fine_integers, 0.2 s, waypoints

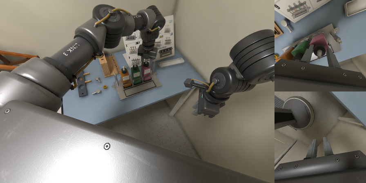R 361 -164 235, 0 0 -100, 100 -4 0, 20. L 659 121 141, 0 0 -100, 0 -100 0, 42. Base. Camera 116 20 676, 50 15 -85, 29 -96 0
36067,-16367,23483,-22613,-21772,-40,1953,65876,12150,14064,-31383,30,25,4187,0,0,0

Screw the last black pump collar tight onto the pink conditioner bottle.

36056,-16328,23501,-22719,-21854,109,1953,65892,12122,14080,-31387,41,14,187,22,0,-2
